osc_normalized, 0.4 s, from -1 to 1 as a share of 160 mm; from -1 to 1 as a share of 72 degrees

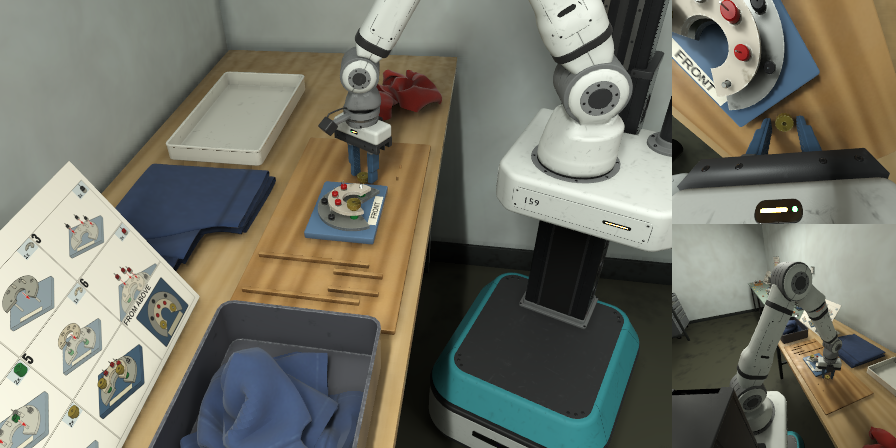R 262 -363 32, 0 0 -100, -17 -98 0, 35. Base. Camera 1149 189 721, -64 -46 -62, -54 84 -6

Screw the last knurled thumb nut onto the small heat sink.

[0.000, 0.000, 0.000, 0.000, 0.000, 0.000, 0.99, 0.000, 0.000, 0.000]
